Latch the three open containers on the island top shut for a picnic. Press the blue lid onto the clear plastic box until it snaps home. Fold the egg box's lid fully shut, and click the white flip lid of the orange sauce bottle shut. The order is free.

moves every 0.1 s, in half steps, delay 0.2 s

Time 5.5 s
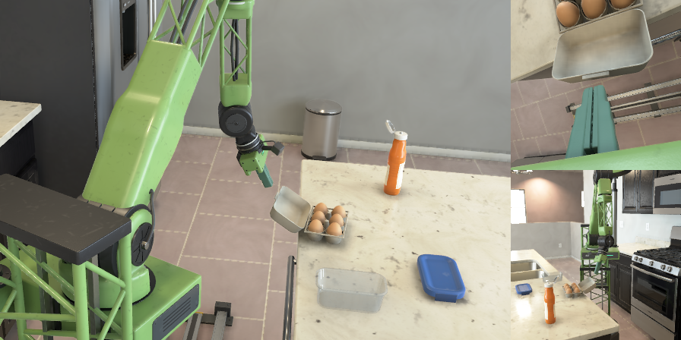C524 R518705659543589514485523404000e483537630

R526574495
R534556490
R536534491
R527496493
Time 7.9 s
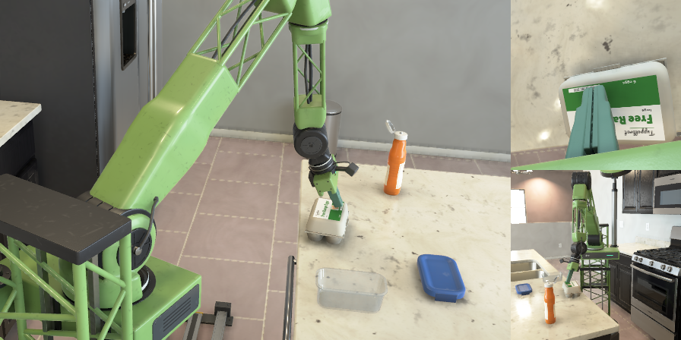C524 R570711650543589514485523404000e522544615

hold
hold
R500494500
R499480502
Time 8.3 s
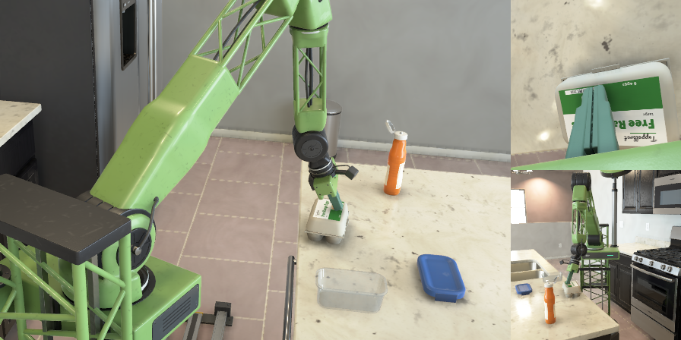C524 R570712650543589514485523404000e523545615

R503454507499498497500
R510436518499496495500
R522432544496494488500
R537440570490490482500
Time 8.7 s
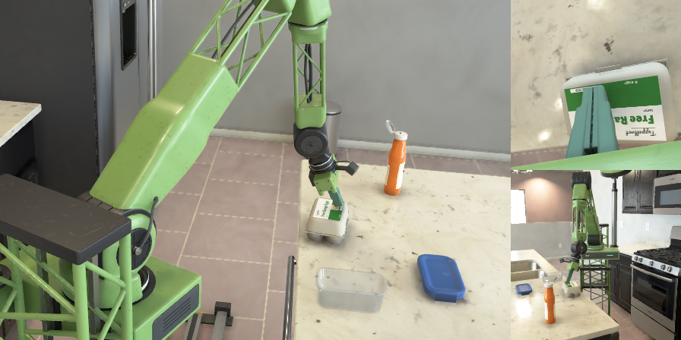C524 R571706651544588514486523404000e519539612

R542446584486488480500
R544446585486490480500
R543446583487492483500
R542446584485494486500
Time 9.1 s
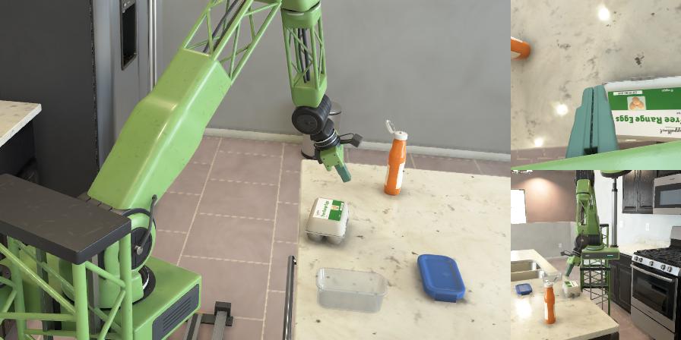C524 R578693666554583512496517401000e512538615

R543448583486494489500
R540448583487494494500
R539450582487494499500
R538450584489494503500
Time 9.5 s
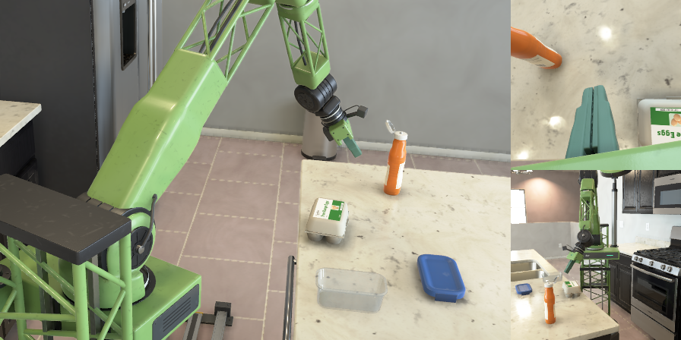C524 R588680686561579505502505400000e510541620

R537452586491494506500
R537452586493492507500
R536454587495488511500
R533454588498486515500
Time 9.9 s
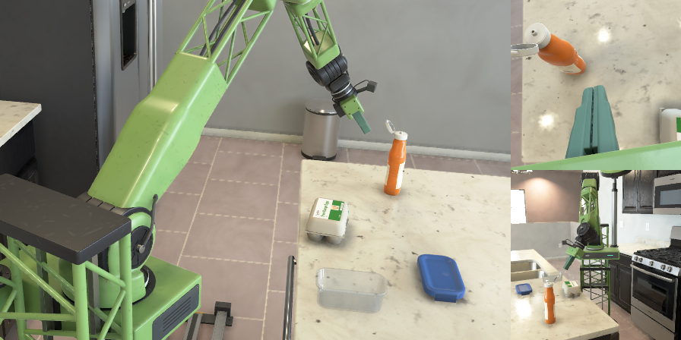C524 R595671702558581502505499400000e511547625

R531458580501486514500
R527464568503486514500
R518476546504488509500
R511484528503492507500
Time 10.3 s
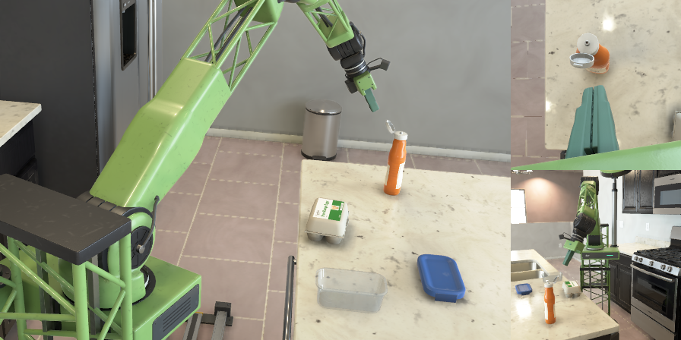C524 R601661720549587505515498401000e516555630

R504492512
R502498504
hold
hold
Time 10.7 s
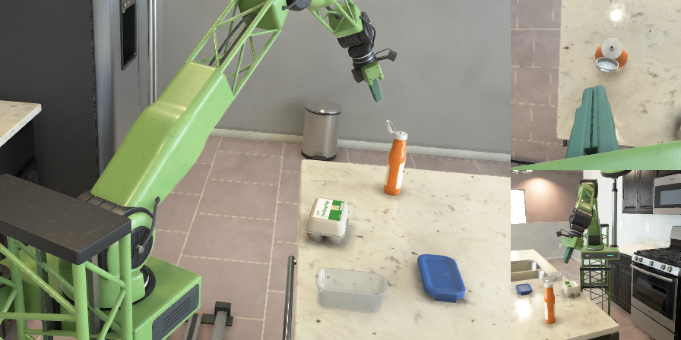C524 R603658726545589509520500402000e517557630

R498510499
R497524501
R493548503
R492566502
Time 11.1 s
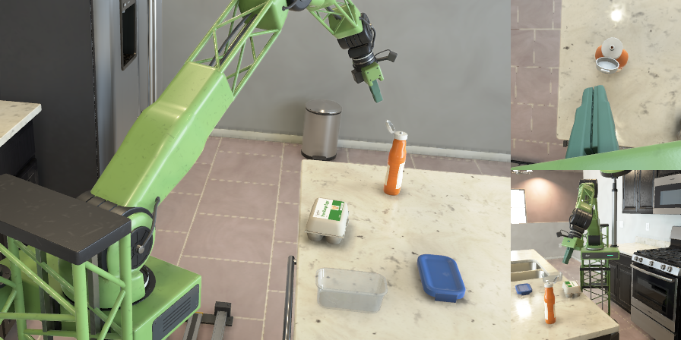C524 R603661726545589509520500402000e517558631

R495570501
R503564499
R515556495
R523550493
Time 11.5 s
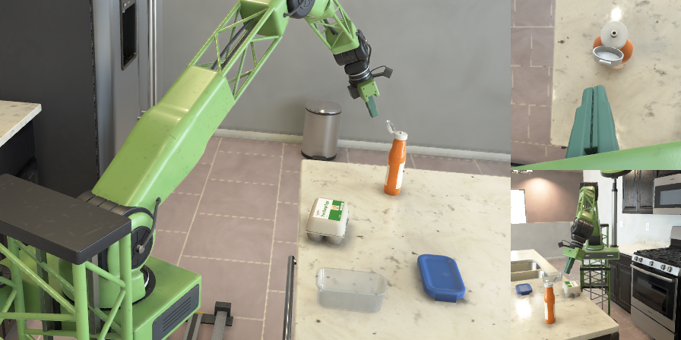C524 R602675726545589509520500402000e519563634

R526532492
R526516492
R519492495
R514472497
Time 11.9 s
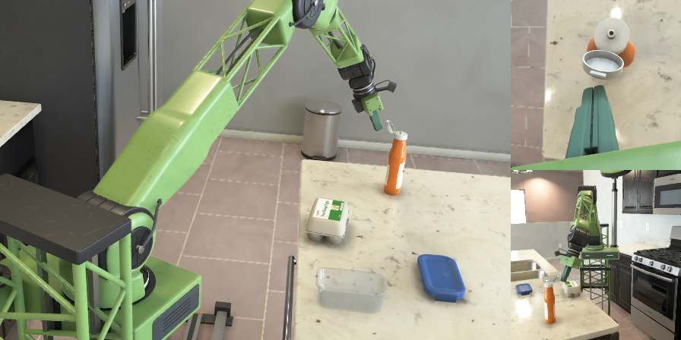C524 R608682724545589509520500402000e523568635

R515466495
R521474492
R533486492
R540488492
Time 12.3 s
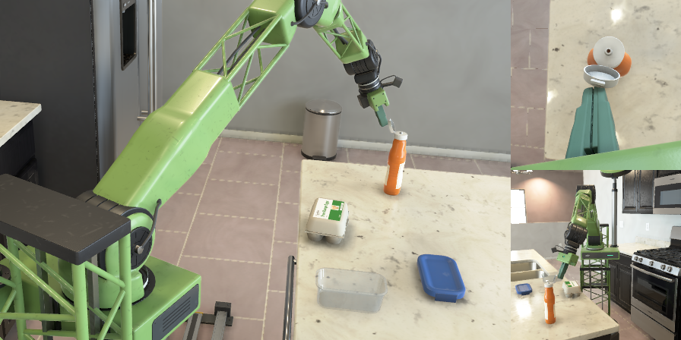C524 R611677723545589509520500402000e524567633

R545494492
R545500492
R545500492
R541502490
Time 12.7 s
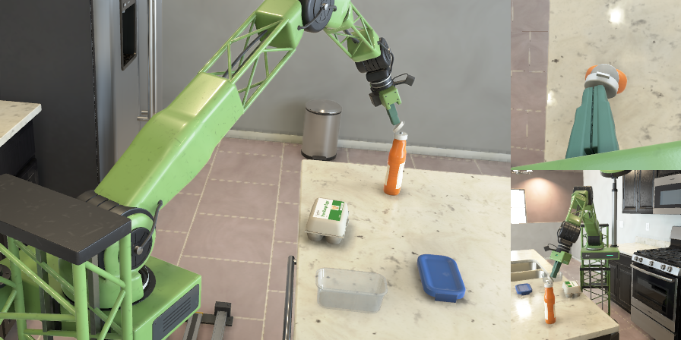C524 R620675722545589509520500402000e529570632

R533506492
R522512495
R511516497
R504518498
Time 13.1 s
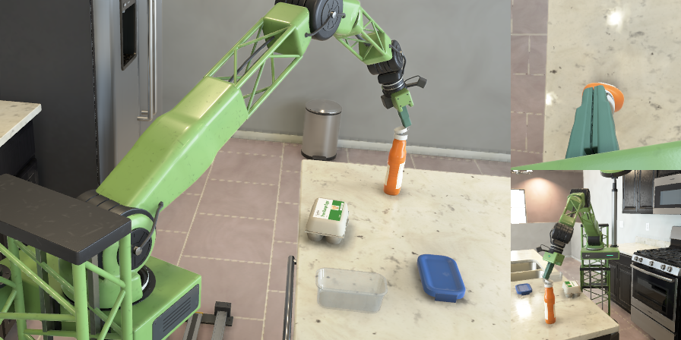C524 R627676720545589509520500402000e534573631

R500520500
R500524500
R500526500
hold
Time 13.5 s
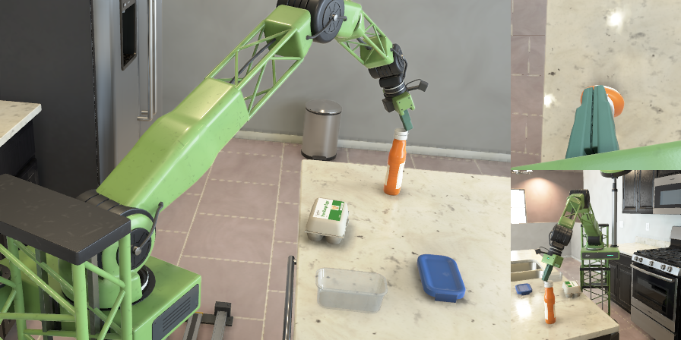C524 R628678720545589509520500402000e534574631

hold
R500532500
R500538500
R500544500
R500548500
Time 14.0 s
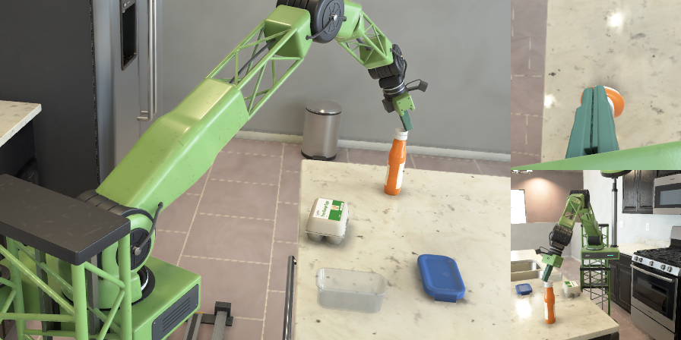C524 R628678720546588510520501402000e534574632

R500550500
hold
hold
hold
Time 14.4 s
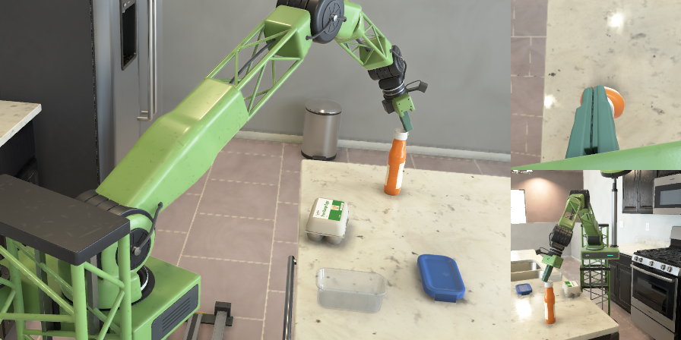C524 R628679720546588510520501402000e534575632

R500536500
R500522500
R500494500
R497466498498496499500
R482456484493482489500
R462470467486466480540
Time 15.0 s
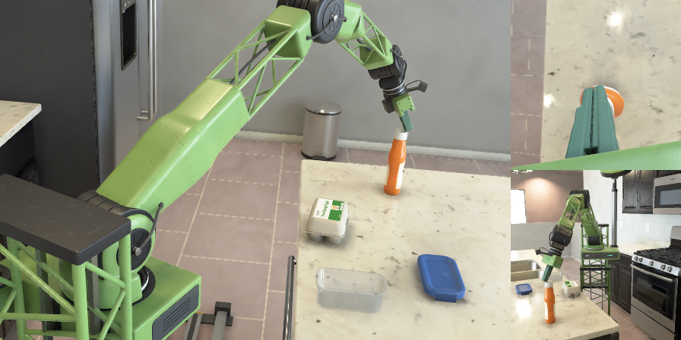C524 R628678720545589509520500402000e534573631

R450504463486454477540
R446526462487446478540
R442534465489444484540
R438534467490444489540
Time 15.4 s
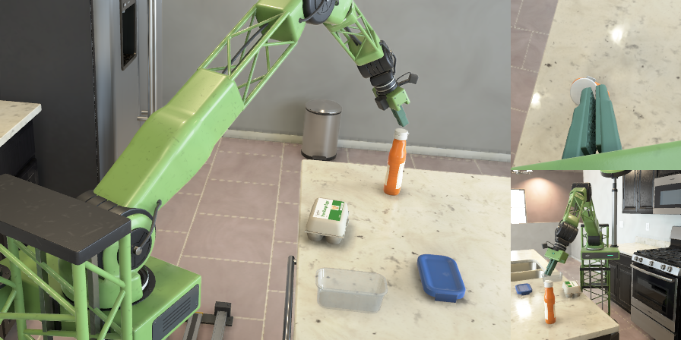C524 R620674714554582516545487411016e526558625

R442534469494446494540
R446532469496450500540
R448530470496452502538
R446532469497452505500
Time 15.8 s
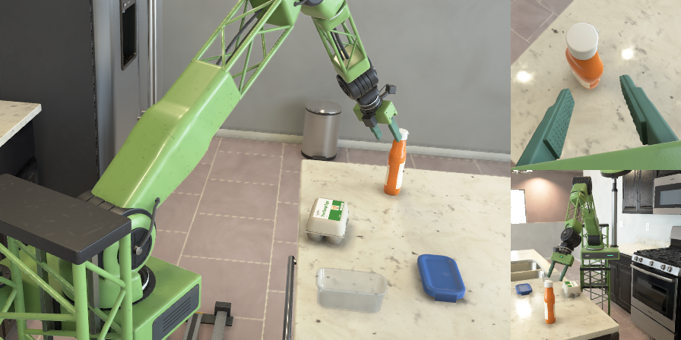C524 R607681706551580533575478437073e524550619

R441534466498450508500
R438536464497446512500
R432538461498444515500
R424542456496440518500
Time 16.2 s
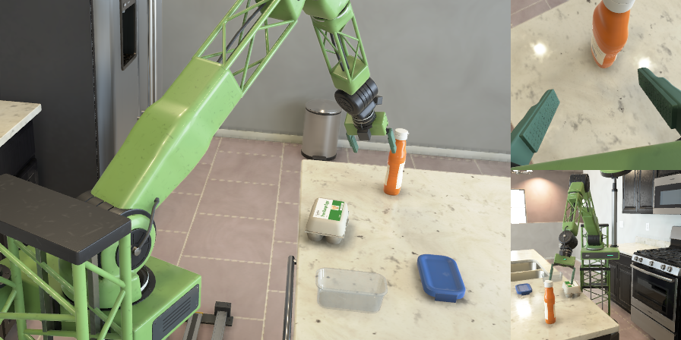C524 R595688700533582546593481469104e527547613

R430538457493442519500
R443532463491450518500
R453528469492460516500
R469518478495474511500
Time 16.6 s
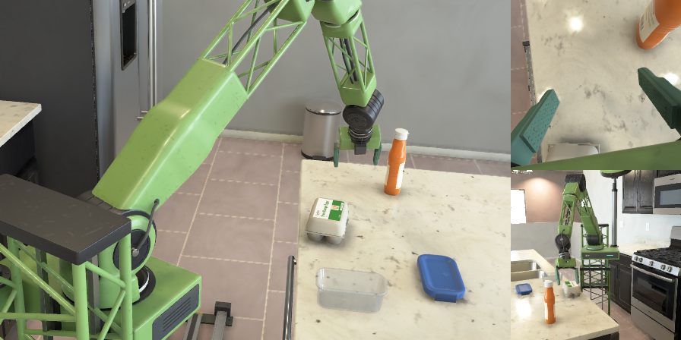C524 R580695691502587550599492510104e533548609

R484510488499484506500
R493504496
R500502500499498502500
hold
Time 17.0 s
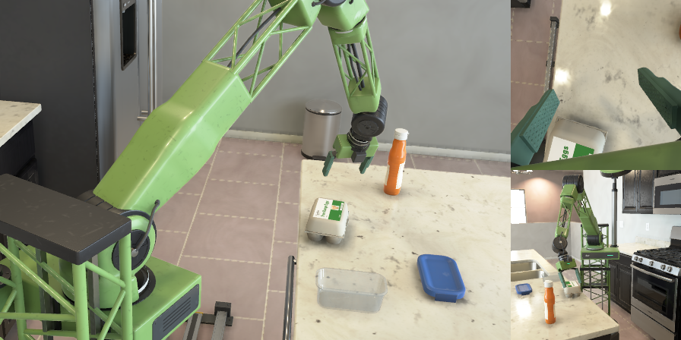C524 R574699686487588546596499528104e535549609

hold
B499499499
B493496489
B482492473
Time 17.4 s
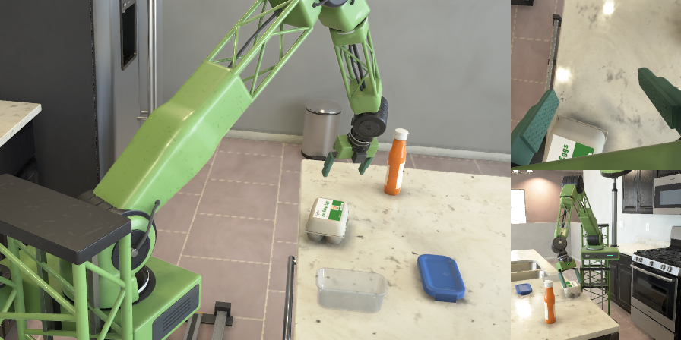C524 R574699686487588546596500528104e535549608

B471487456
B463481443
B459477435
B459475433
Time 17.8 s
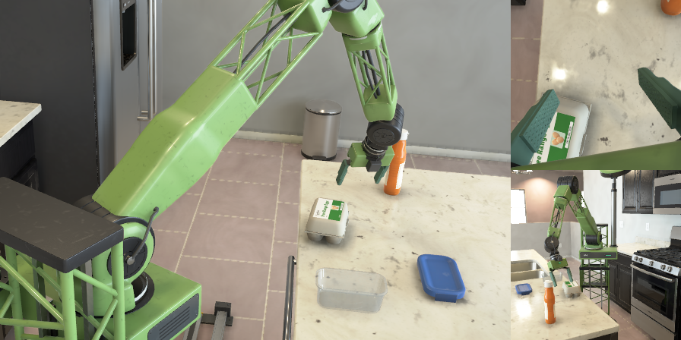C524 R590699663491588547598500519104e547549584

B464475437
B471477447
B479482461
B489490479
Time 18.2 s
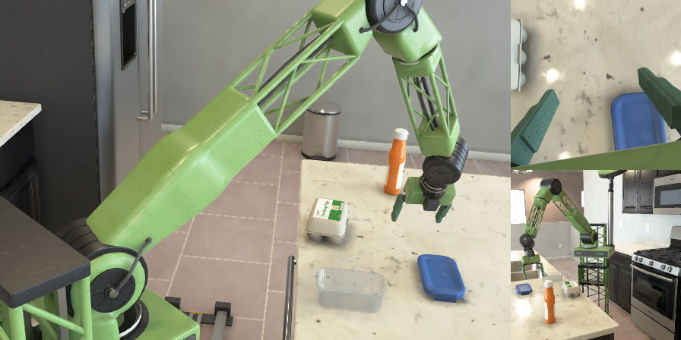C524 R619699609500588548600500500104e561549542

hold
hold
hold
hold
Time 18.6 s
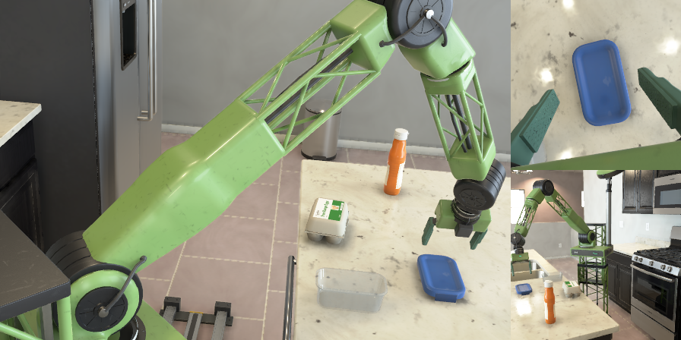C524 R626699593503588548600500494104e563549534

hold
hold
hold
R500510500
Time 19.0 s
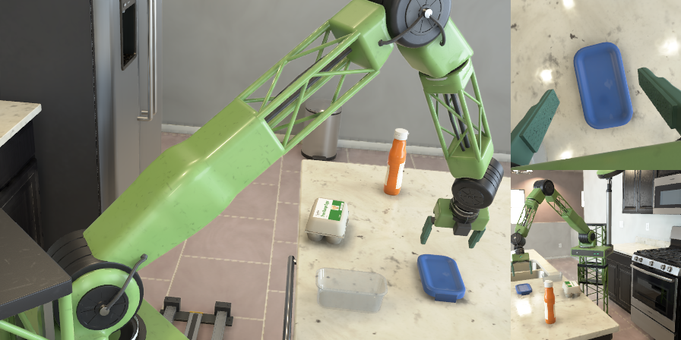C524 R626699594503588548600500494104e563549534

R501524498
R502544497500502500500
R500558496
R500560496500502500500
R501554498500502500500
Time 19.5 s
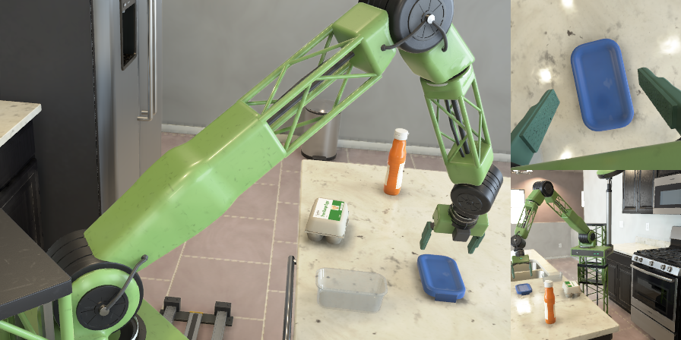C524 R626707593503588548600500493104e567555535

R502544501
R500538504
R500534504
R500532504
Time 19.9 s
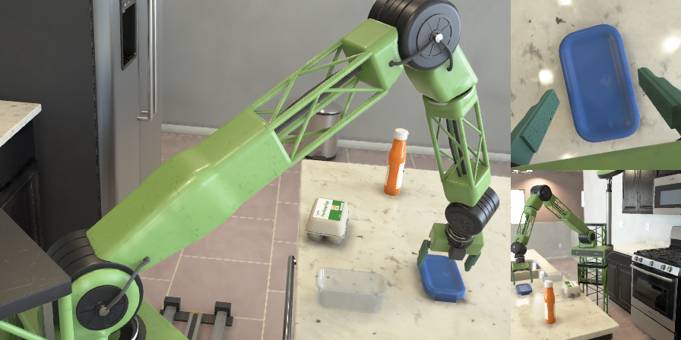C524 R626717593503588548600500492104e572562537

R501530505
R502522504
R499512502
R500504500
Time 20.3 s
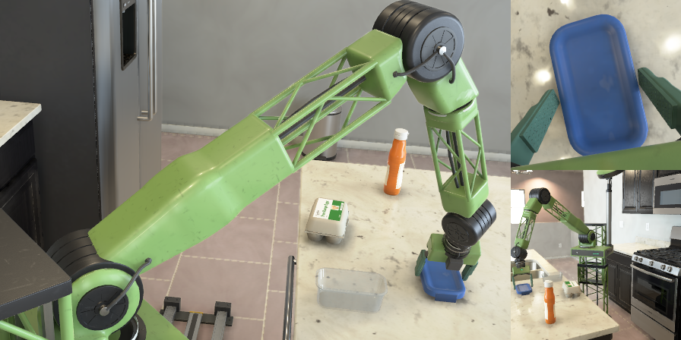C524 R626724594503588548600500493104e574567539

hold
R500500500500500500484
hold
hold
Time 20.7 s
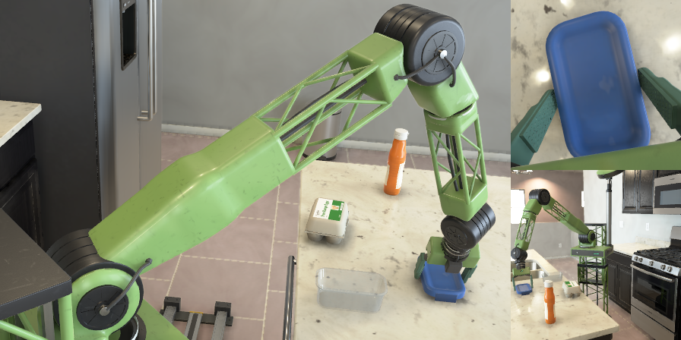C524 R626724594504588548600500493104e574567539

hold
hold
hold
R500488500
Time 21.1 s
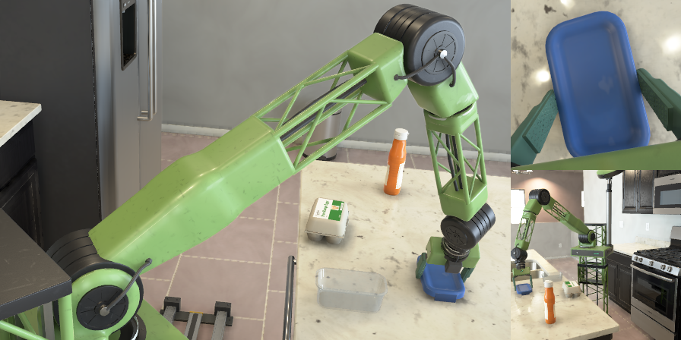C524 R626724594503588548600500493097e574567539

R500474500500502500500
R500452500
R497434493
R478428470
R461436445
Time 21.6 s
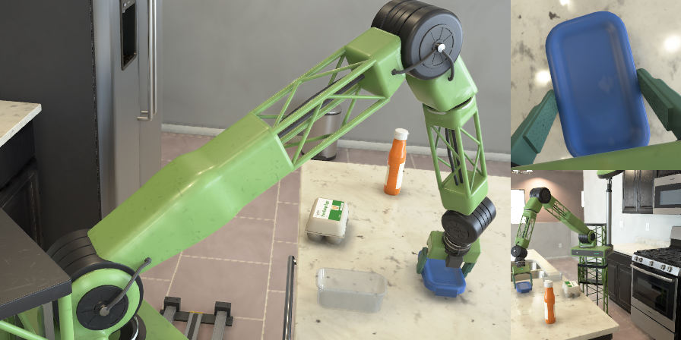C524 R626715594504588548600500492097e570560537

R448454428
R443470421
R444478426
R453482436
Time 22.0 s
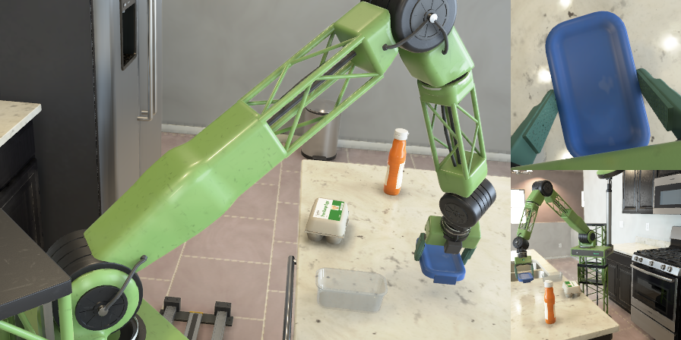C524 R618705582504588548600500491097e564547527

R467488454
R481494474
R490498489
R498500496
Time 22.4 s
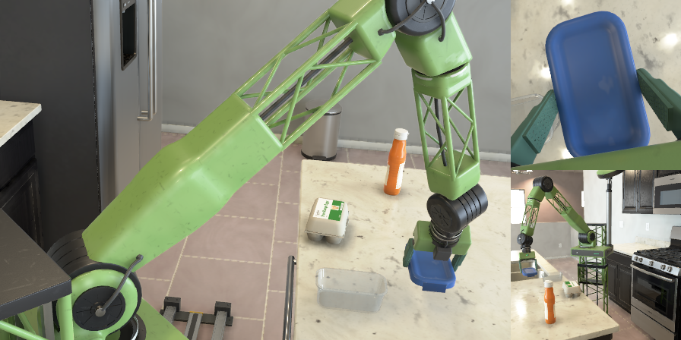C524 R609701570504588548600500492097e561541521

hold
hold
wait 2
R496500500497504501500
R489500498493510503500
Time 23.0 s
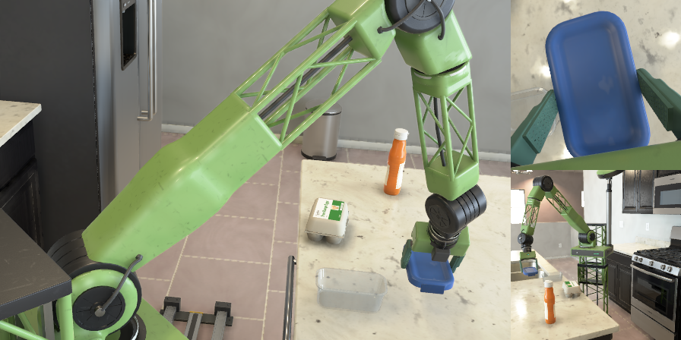C524 R609701569504588548600500492097e561541521

R479500499487522506500
R471500498483532508500
R462498498480540506500
R458498496478544505500
